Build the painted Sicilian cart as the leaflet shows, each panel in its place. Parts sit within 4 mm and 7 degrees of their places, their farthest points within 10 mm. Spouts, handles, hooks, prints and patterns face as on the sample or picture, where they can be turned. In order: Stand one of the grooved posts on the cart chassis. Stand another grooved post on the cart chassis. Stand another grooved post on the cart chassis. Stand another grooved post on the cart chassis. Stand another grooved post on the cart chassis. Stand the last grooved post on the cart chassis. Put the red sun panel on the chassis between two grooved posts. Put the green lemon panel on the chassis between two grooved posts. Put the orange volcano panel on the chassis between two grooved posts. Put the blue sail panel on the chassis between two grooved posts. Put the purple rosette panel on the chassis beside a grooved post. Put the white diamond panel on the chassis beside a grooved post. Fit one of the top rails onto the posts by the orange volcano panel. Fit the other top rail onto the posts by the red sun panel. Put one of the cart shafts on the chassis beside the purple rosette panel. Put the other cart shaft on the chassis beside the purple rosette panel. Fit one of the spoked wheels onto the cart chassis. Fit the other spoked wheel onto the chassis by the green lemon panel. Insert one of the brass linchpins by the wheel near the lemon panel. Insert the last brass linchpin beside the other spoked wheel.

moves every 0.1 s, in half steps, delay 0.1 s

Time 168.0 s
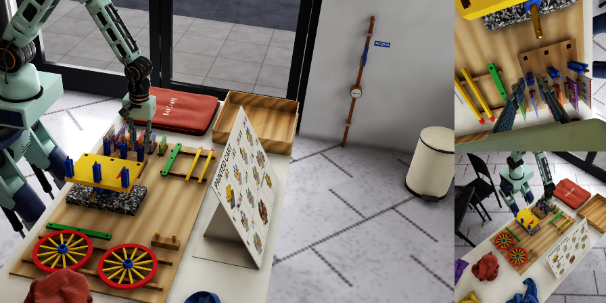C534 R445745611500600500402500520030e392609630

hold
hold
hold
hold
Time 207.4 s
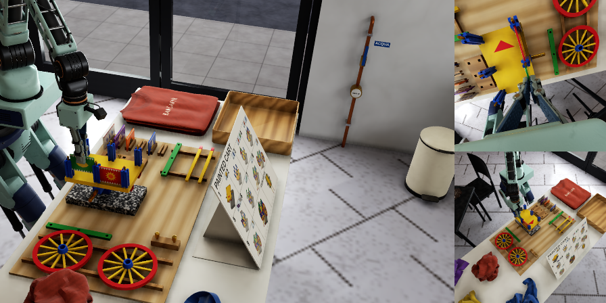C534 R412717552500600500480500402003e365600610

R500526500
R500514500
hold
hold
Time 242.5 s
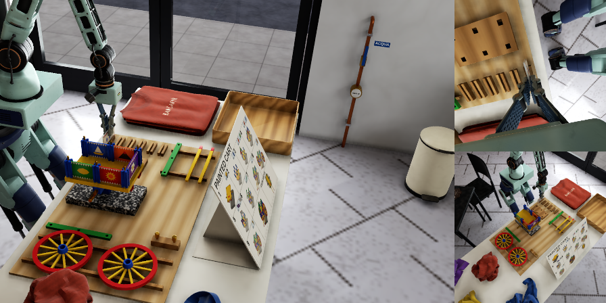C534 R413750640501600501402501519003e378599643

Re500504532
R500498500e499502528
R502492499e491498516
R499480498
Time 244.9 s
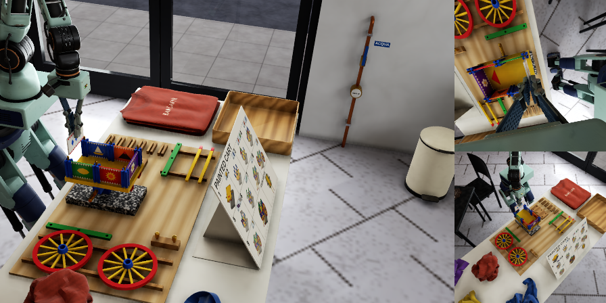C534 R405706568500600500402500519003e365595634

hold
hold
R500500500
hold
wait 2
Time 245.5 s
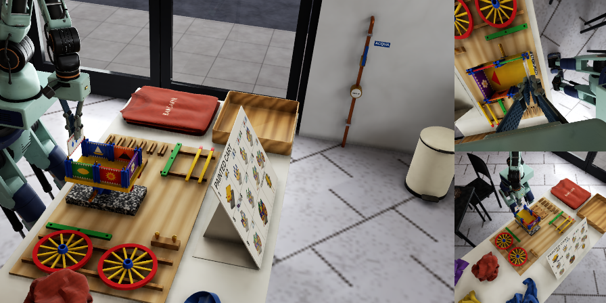C534 R405706568500600500402500519003e365595634

hold
R500502500
R500504500
R500508500
R500510500
R500510500
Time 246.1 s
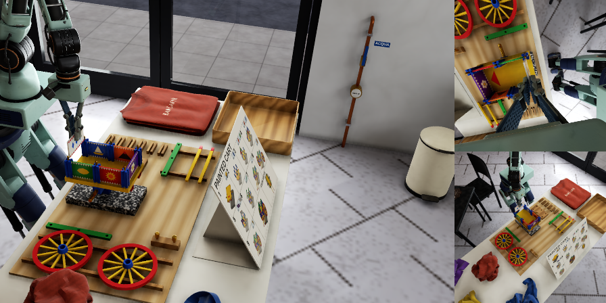C534 R405708568500600500402500519003e366595634

R500508500
hold
R500502500
hold
R500500500502500499500
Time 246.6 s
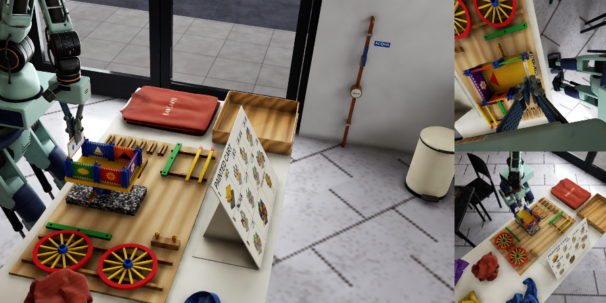C534 R405709568500600500402500519003e367596634

hold
hold
R500512500
R500524500
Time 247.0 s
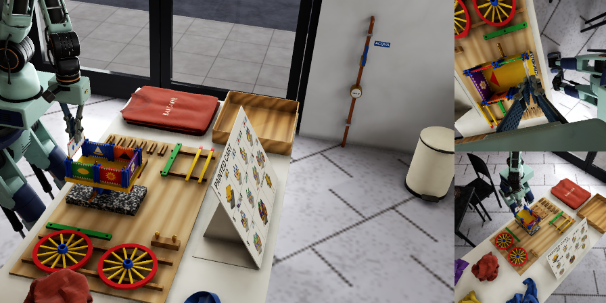C534 R405710568500600501402500519003e368596634

R500538500
R498546501
R500546500
R500540500
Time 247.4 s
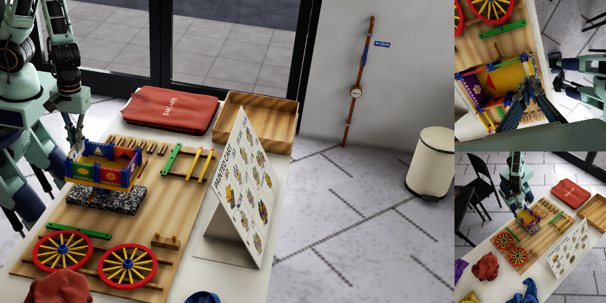C534 R405719568500600501402500519003e374598632

R500526500
R501514502
R500506500
hold
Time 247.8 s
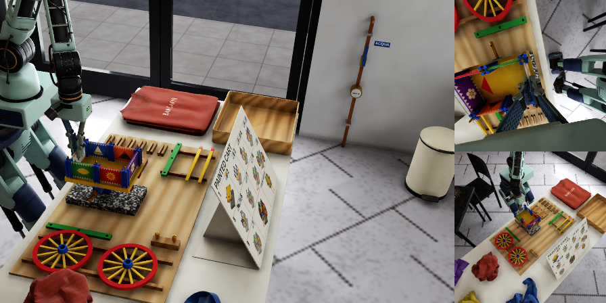C534 R405723568500600500402500519003e376599631

R500502500
hold
R500502500500500500512
hold
hold
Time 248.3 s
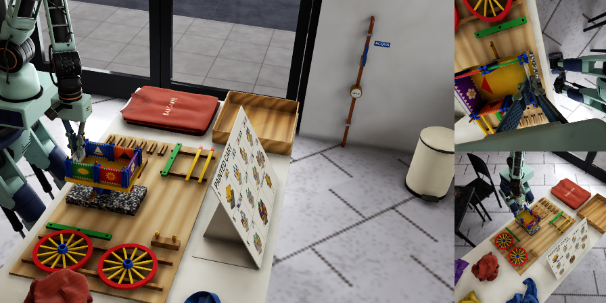C534 R405723568500600500402500519014e376599631

hold
R500498500
R500490500
R500476500
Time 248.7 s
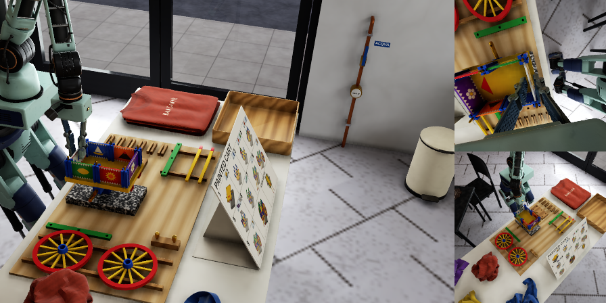C534 R405723568500600500402500519018e376599631

R503456503
R511440507500500500514
R530442519
R550458534
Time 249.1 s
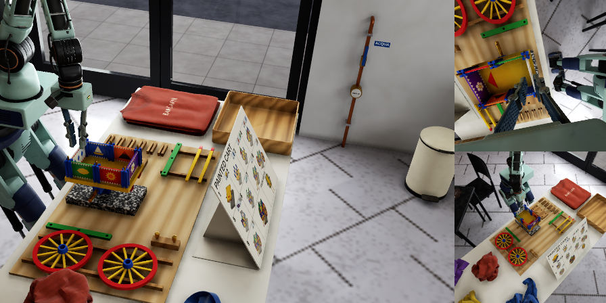C534 R406712569501600500402501519021e370597633

R573482551e517504526
R587504563e537512527
R598518568
R597524566
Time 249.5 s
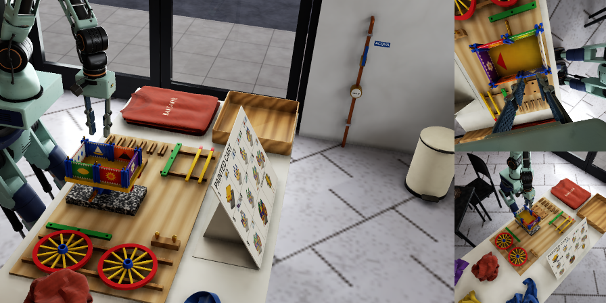C534 R426710583500600500402500519032e375598640

R593536565
R589546562
R584560558
R578570555
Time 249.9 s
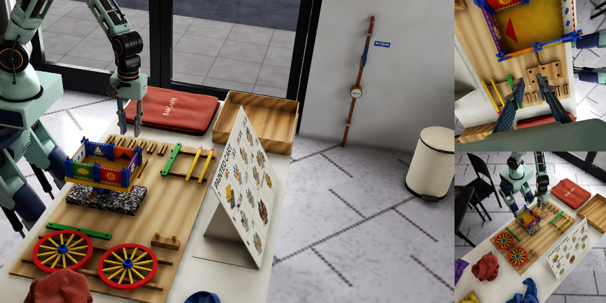C534 R443718595499600500402499519032e385603644

R578578553
R575578552
R573576551
R570574548
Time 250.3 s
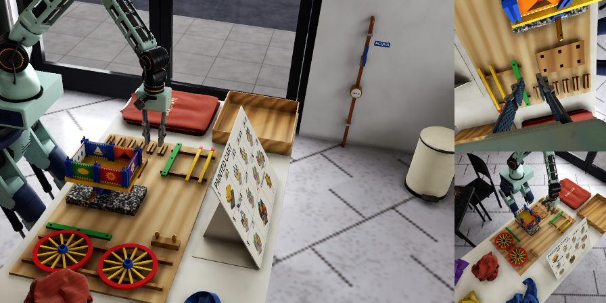C534 R459735607499600500402499519032e400614648

R558566539
R541552528
R522534516
R510518505
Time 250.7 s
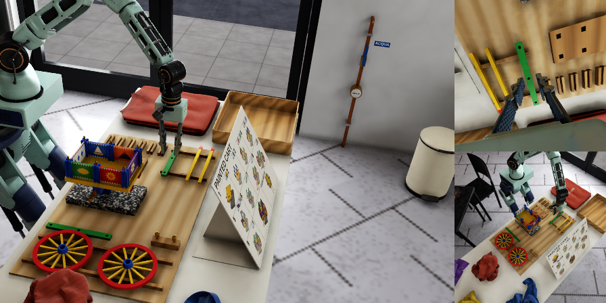C534 R471748614499600500402499519032e410626651

hold
hold
R500500500
R500500500
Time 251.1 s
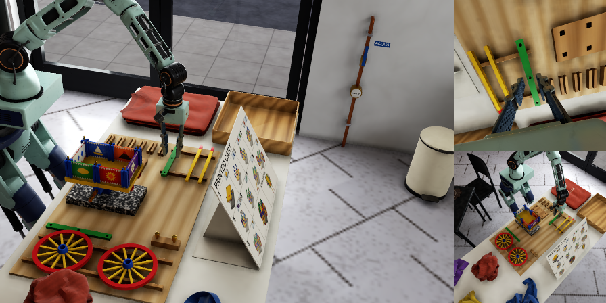C534 R471749615500600500402500519032e411627651

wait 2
R500502500
R500506500
R500514500
R500520500
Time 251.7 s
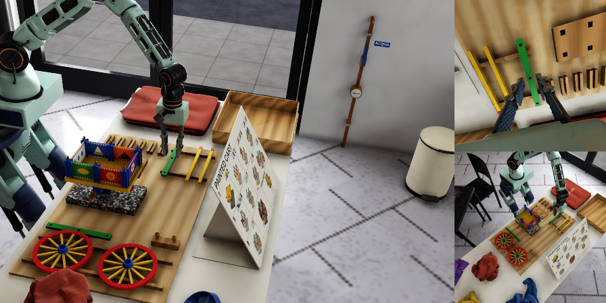C534 R471750615500600500402500519032e412627651

R500522500
R502520499
R502514499
R501508502
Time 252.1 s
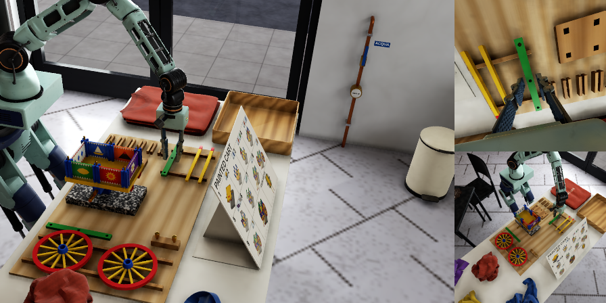C534 R472754615500600500402500519032e413630651

hold
hold
R500500500500500500468
hold
hold
